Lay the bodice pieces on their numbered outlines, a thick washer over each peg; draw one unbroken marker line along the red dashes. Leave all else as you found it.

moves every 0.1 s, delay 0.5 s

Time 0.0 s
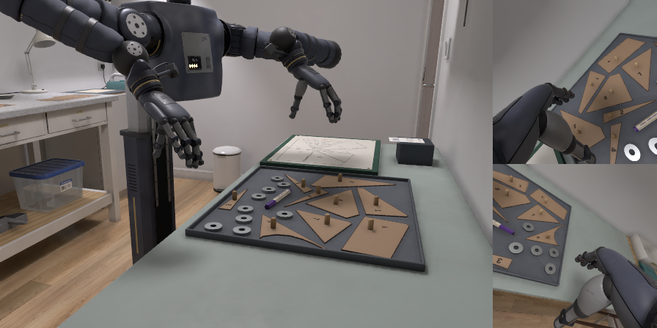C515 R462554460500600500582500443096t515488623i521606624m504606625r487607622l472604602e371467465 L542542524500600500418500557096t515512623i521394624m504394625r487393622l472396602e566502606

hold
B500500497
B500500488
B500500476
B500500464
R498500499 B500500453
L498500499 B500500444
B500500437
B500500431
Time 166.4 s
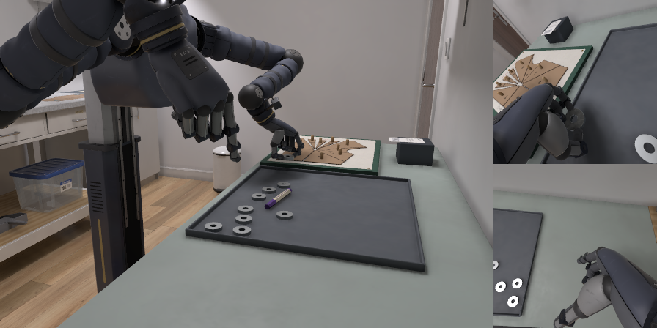C515 R483530398493584554574541447072t515488623i515606624m506544575r490540566l479539560e402518409 L533579560509598485416500445020t517478607i517430608m507456567r490459559l478459554e535507623

L503500550501485500500r500500502
L499499551501485500500m500500502
L496499552500485500500
L492500549500485500500t500498499i501504499
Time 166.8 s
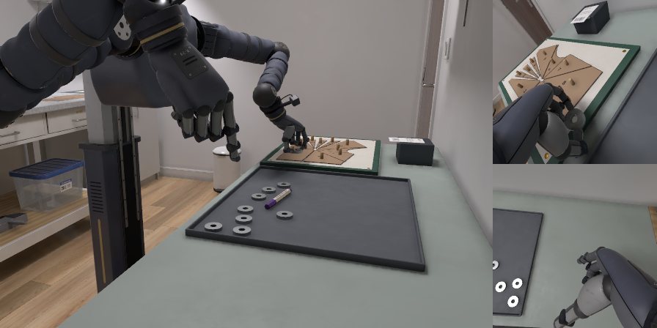C515 R483530398493584554574541447072t515488623i515606624m506544575r490540566l479539560e402519409 L541579582512598487431499427020t517478607i517430608m507456565r490458558l478459553e524501642

L489501546501486500500i501505499m500500499r500500499
L490503537501489500500t500497498m500500498l500500499
L492506525500493500500r499500498
L496505513500496500500m500500498
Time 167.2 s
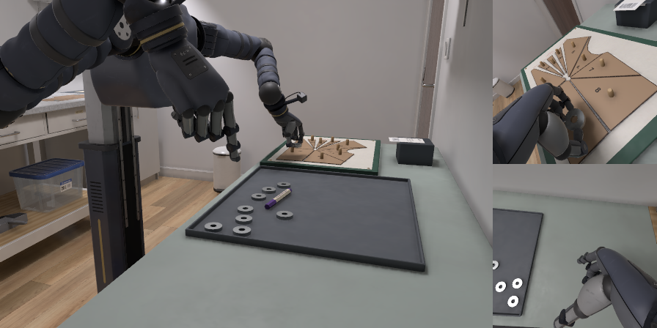C515 R483530398493584554574541447072t515488623i515606624m506544575r490540566l479539560e402519409 L542579604515598491450499413020t517478607i517430608m507456568r490458560l479459554e508497657

L498502505t499498499
Lt499499499i500503498m500500501
Lr500500501l500500501
Lm500500502
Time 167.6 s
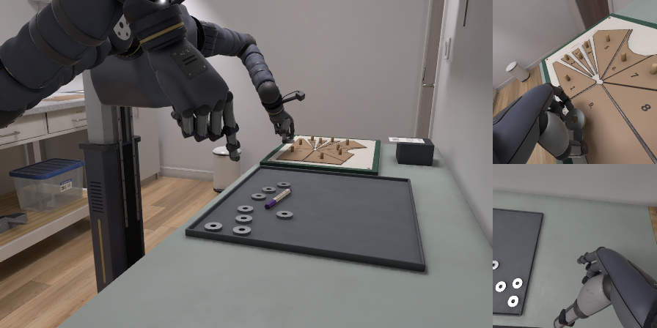C515 R483530398493584554574541447072t515488623i515606624m506544575r490540566l479539560e402519409 L538581621516598493465499406020t517478607i517430608m507456566r490458559l479459553e496494664

L502500498i501504499
L506500495
L509500493
L510500493
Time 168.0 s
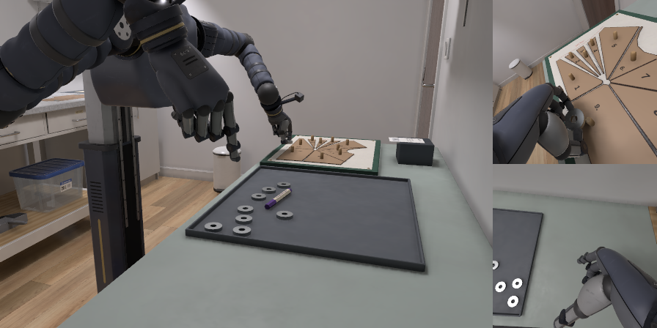C515 R483530398493584554574541447072t515488623i515606624m506544575r490540566l479539560e402519409 L537581622516599494466500406020t517478606i517429608m507456566r490458559l478459553e495494664

L508501495
L503505497
L500510500
L500514501
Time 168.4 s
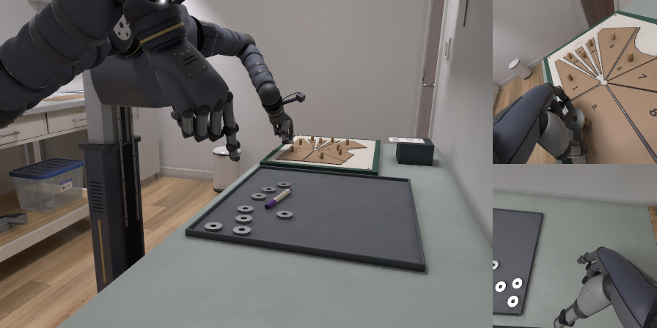C515 R483530398493584554574541446072t515488623i515606624m506544575r490540566l479539560e402519409 L540582620516599494466500406020t517478606i517430608m507456567r490458559l478459554e498495663

L500514500
L500511499r500500501
L499507500t500499500i500502500
Lt501500500i500501500r500500499
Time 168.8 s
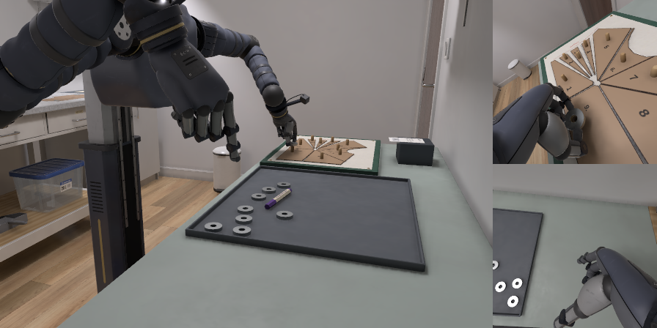C515 R483530398493584554574541447072t515488623i515606624m506544575r490540566l479539560e402519409 L541584619516599494466500406020t517478606i517430608m507456567r490458559l478459554e501496661

Lt500502500i500499500r500500499
Lt499503500i500497500
hold
hold
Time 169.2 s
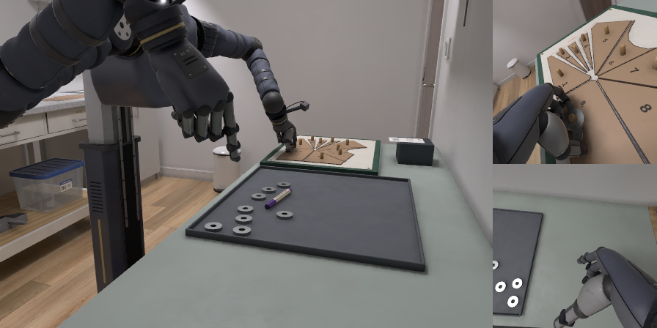C515 R483530398493584554574541447072t515488623i515606624m506544575r490540566l479539560e402519409 L542589619516599494466500406020t517478606i517429608m507456567r490458560l478459554e503498660

L500497500m500501503r500500502l500501502
L500492500i499499499m500501505r500500503l501501504
L501486498500501500500t500504501i499495500m500500505r500499503
L502480496m500500504r500500502l501501503
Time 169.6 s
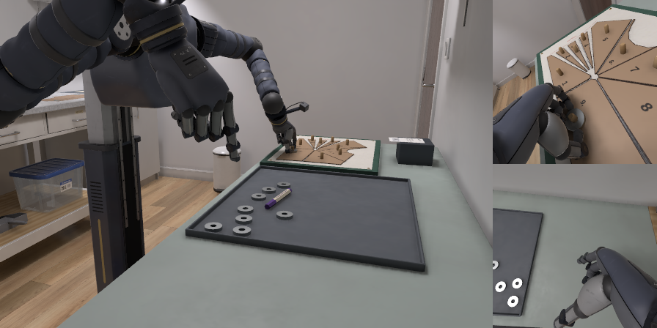C515 R483530398493584554574541447072t515488623i515606624m506544575r490540566l479539560e402519409 L541589619516599494466500406024t516481607i517427608m507456567r490458559l478459554e503498660

L505482488500504500500r500500502l500500502
L509490476500508500500e516500491
L514496465500511500500r500500501l500500501e528502483
L516499456500514500500r500501501
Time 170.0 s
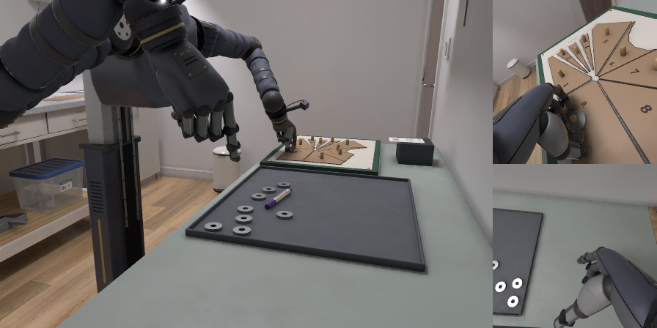C515 R483530398493584554574541447072t515488623i515606624m506544575r490540566l479539560e402519409 L542585618516599494465500406028t516483607i516423608m507456572r490458563l479460558e502497661

L513501451500516500500
L511500450500516500500r500501501
L507499450500516500500r500501501
L503500451499517500500
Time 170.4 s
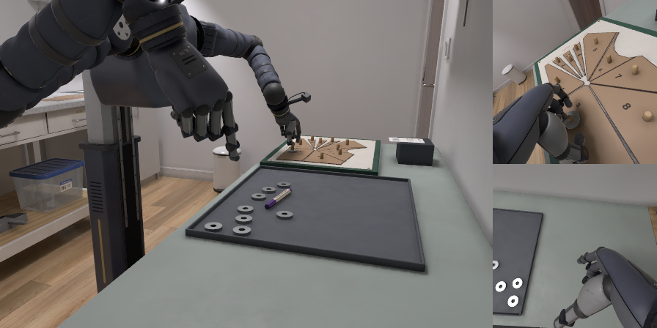C515 R483530398493584554574541446072t515488623i515606624m506544575r490540566l479539560e402519409 L545580609515598492456500410031t516485608i516421608m507457574r490458564l478461559e507496657

L500500452499517500500e524505469
L497500453500516499500e524504468
L493499454500516499500e521505468
L489500454500516500500e518507470
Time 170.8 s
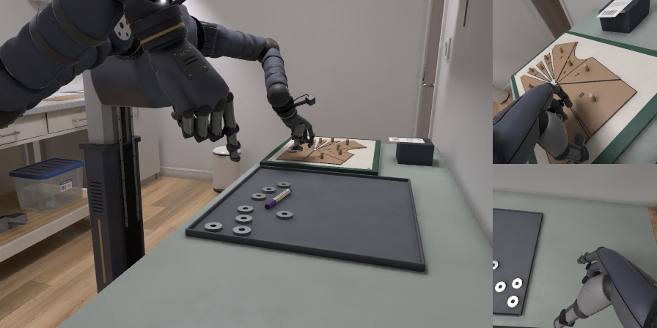C515 R483530398493584554574541446072t515488623i515606624m506544575r490540566l479539560e402519409 L550580587513599489436500424031t516485608i516421608m507457574r490460566l478461560e522500645

L485500455499517500500e516506467
L482500456499517500500e514506467
L478499457500516500500e513508466
L475500458500516500500e512507464
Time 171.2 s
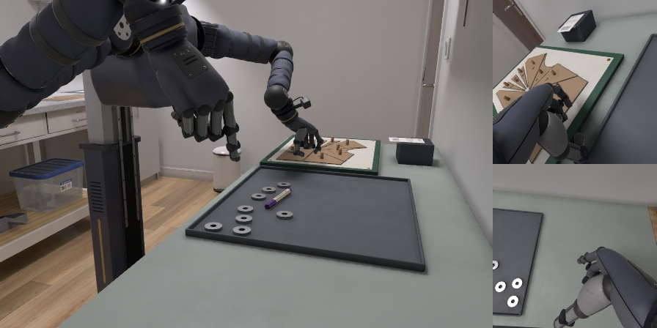C515 R483530398493584554574541446072t515488623i515606624m506544575r490540566l479539560e402519409 L548580566510598486418500442031t516485608i516421608m507457574r490460566l478461560e532502631

L472501460500516500500e510507463
L471500463500515500500e507508464
L474504470500512500500e504510469
L482510479499508500500e501511478
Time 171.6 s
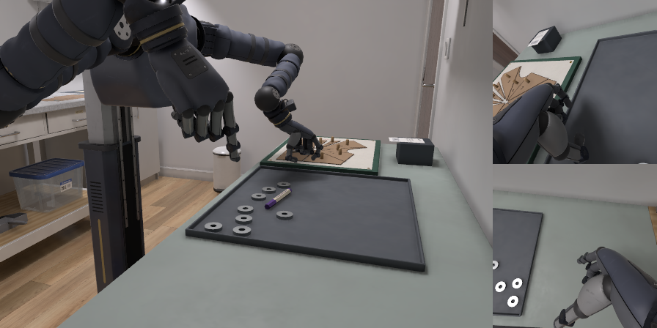C515 R483530398493584554574541446072t515488623i515606624m506544575r490540566l479539560e402518409 L540580546507598484407500464031t516485608i516421608m507457574r490460566l478461560e538506616

L490514489499505501500e499509488
L496514496
L499509500
L500504501
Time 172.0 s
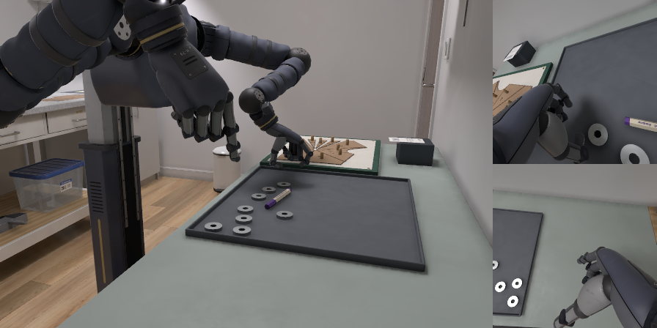C515 R483530398493584554574541446072t515488623i515606624m506544575r490540566l479539560e402518409 L528581530503599483401501485031t516485608i516421608m507457574r490460566l478461560e541509600

hold
hold
hold
L500506500
